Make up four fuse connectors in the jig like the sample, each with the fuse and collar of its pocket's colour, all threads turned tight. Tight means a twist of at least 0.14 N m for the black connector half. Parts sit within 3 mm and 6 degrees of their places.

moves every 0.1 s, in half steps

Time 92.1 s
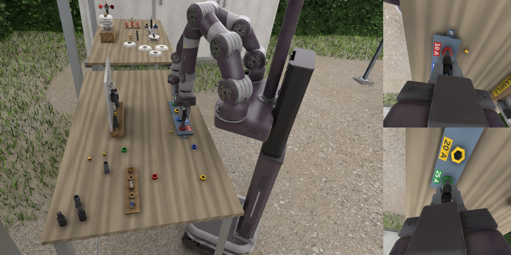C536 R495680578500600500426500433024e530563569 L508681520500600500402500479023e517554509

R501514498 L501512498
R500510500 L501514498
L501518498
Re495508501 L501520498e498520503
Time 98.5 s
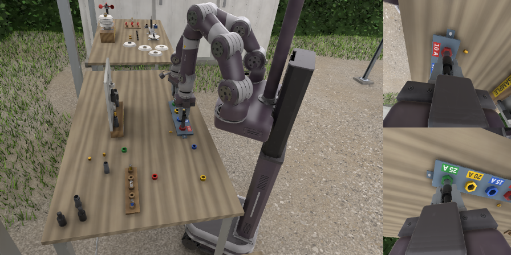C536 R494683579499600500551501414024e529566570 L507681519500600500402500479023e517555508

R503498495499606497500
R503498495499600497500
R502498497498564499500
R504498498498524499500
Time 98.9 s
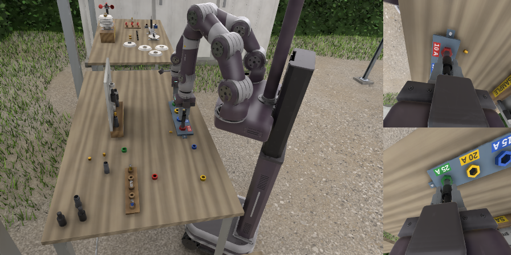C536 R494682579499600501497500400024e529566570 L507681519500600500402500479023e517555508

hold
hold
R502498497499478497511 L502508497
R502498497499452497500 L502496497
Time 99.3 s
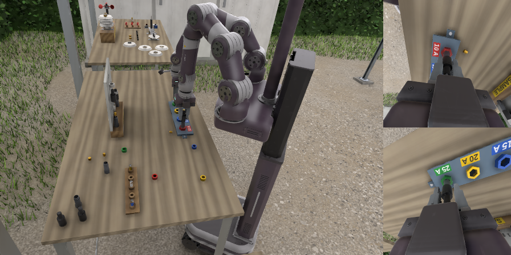C536 R494683579500600501508501400035e529566569 L507681519500600500402500479023e517555508

R502498497498424499500 L504494498
R504498498498402499500 L506496501
R504498498500390500500 L508498502
R503498499499388502500
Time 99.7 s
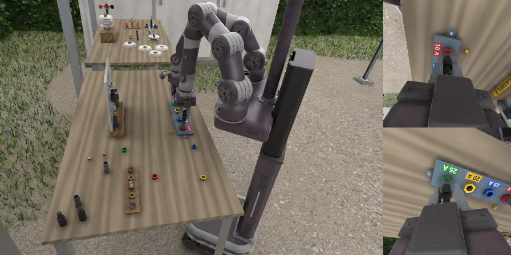C536 R494682579500600501572500431035e529565569 L508681520500600500402500479023e518555508

R501500498498388499500 L501506498
R500500500498388499500 L501512498
R500500500500388500500 L501514498
R503500499500388500500 L501518498
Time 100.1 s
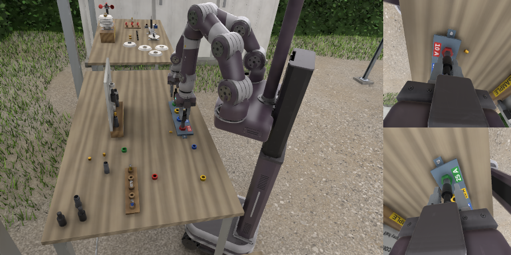C536 R494682579500600501600500507035e529565569 L508681520499600500402499479023e517555508

R501500498500388500500 L502520497
R500500500498388499500
R498500499498388499500
R498500499500390500500 L501520498
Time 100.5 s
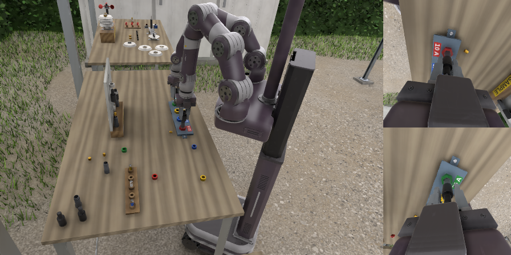C536 R494682579500600500562500579035e529566570 L508681520499600500402499479023e517555508

R500500500500390500500
R500498500500388500500
R498498499498388499500
R498500499498388499500
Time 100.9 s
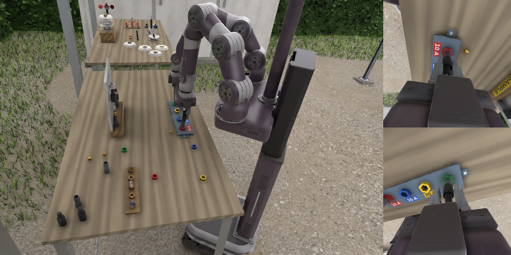C536 R494682579500600500484500599035e529566570 L508681520499600500402499479023e517556508

R500500500500388500500
R500500500500388500500
R498498499500388500500
R498498499500388500500
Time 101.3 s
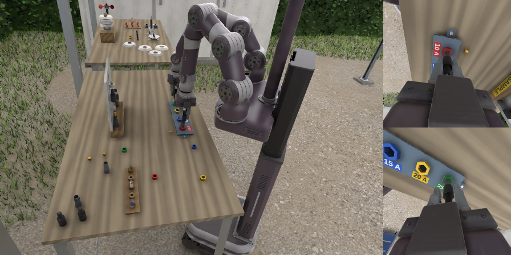C536 R494682579500600500416500554035e529566570 L508681520499600500402499479023e517556508

R500500500500388500500
R500500500498396499500
R500500500498436499500
R498498499500478500500
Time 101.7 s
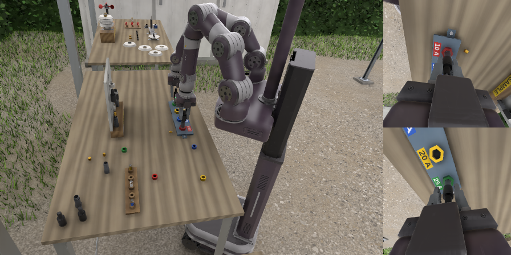C536 R495682579501600500400501497035e529566570 L508681520499600500402499479023e517555508

hold
hold
R500500500500500500500
hold
R500500500500512500465 L504510498
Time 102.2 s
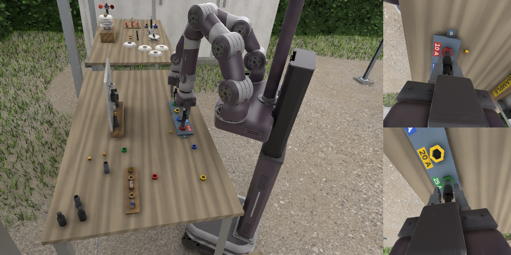C536 R495682579500600500400500498035e529566570 L508681520499600500402499479023e517555508

R500500500500534500500 L504494498
R500500500500562500500 L501468498
R501500498500588500500 L501436498
R504500498502606501500 L496426484500506500500
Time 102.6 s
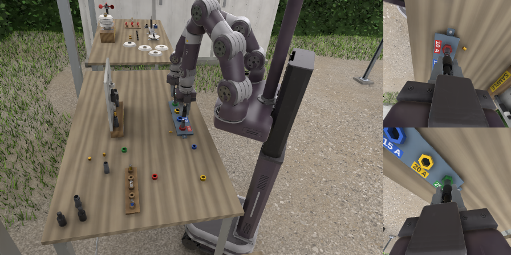C536 R494682579500600499412501548024e529566570 L508672519499600500402500479023e521550504

R504500498502612501500 L484434460500518500500
R504500498500612500500e495498501 L467460437500526500500
R503500499499612497500 L458496420498530499500e471494453
R504500498499612497500e496500500 L453522413497530501500
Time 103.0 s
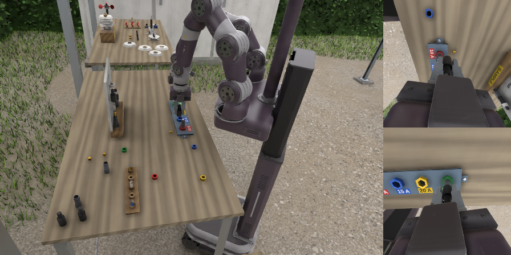C536 R494682579499600500477500597024e529565570 L500667506501600501400501498023e520543492

R505500499499612497500e495500501 L454534411497530501500e449526461
R506500497499612497500 L455538414499530502500
R506500497499612497500 L458540413498530503500
R506500497498610499500 L458538413498528503500
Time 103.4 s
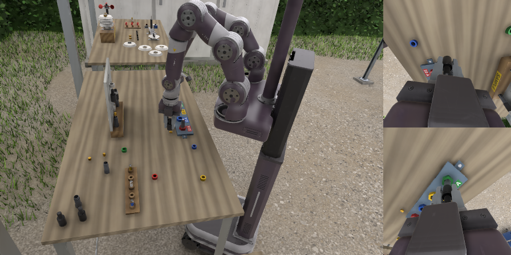C536 R494682579499600501556500583024e528565570 L490675488500600501402500520023e509549483

R506500497498610499500 L458540413499528502500
R505500496498612499500 L457544415499530502500
R505500496498612499500 L456548417499530502500
R505500496498612499500 L464552426497530501500
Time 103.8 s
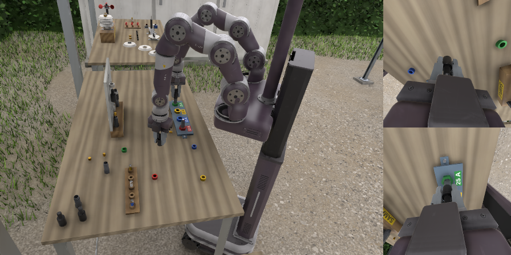C536 R494683579499600501599501514024e529565570 L481685471501600501409500541023e498558471

R505500496498612499500 L472552440497530501500
R503500495498612499500 L482546459499530502500
R503500495498612499500 L491536476499530502500
R505500496497612501500 L497524489499530502500
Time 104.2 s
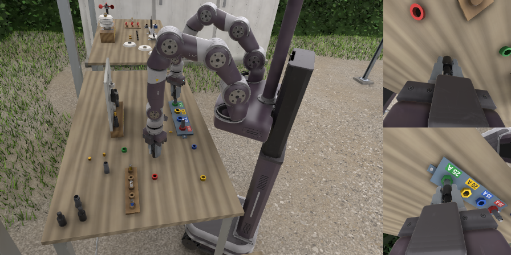C536 R494683579500600501577501436024e528565569 L477694464501600500420500560023e491567464

R504500498499612502500 L500512496499530502500
R504500498498612499500 L501508498502522501500
R504500498498610499500 L503512499502510501500
R505500496498586499500 L503514499
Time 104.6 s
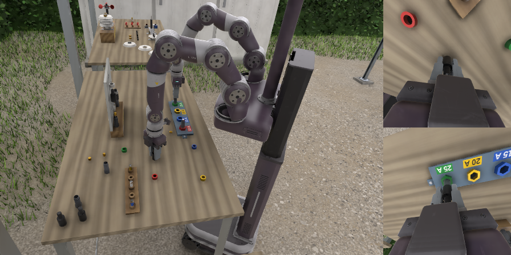C536 R494683579500600501507501400024e528565570 L477697464500600500428500570023e489570464

R505500496498542499500 L502512501
R505500496498512499500 L502508501500500500500
L503504499
L503504499
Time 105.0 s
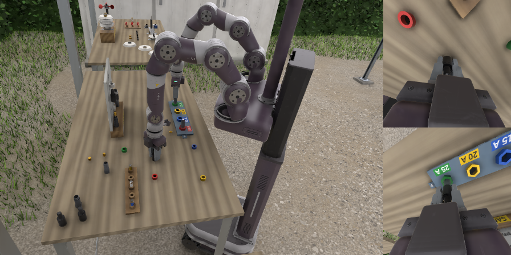C536 R494683579500600501496501400024e529565569 L477698464500600500428500570023e489572464

hold
hold
R504500498498476499511 L503504499500500500524
R504500498498450499500
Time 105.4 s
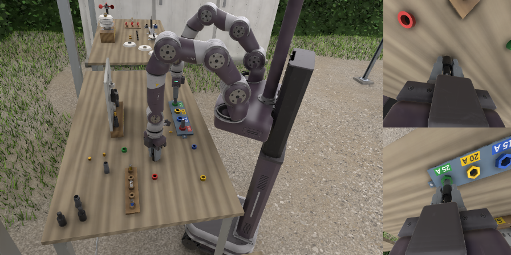C536 R494683579500600501508501400035e529565569 L477698464500600500429500570041e489571464

R504500498498422499500 L503504499
R501498498498400499500 L500496500
R503498499498390499500 L502478501
R502498501498388499500 L504458500
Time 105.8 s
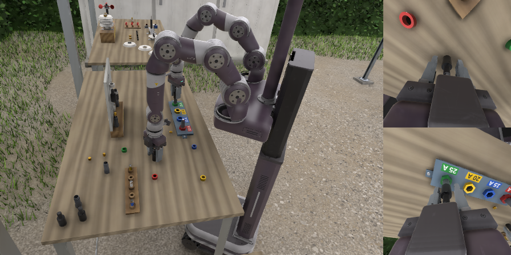C536 R494683579500600500572500431035e529566570 L477696464500600500429500570047e489571464

R502498501500388500500 L503432499
R502498501499388502500 L497416501500502500487
R503498499499388502500 L471416502500510500500
R503498499500388500500 L441430503500518500500
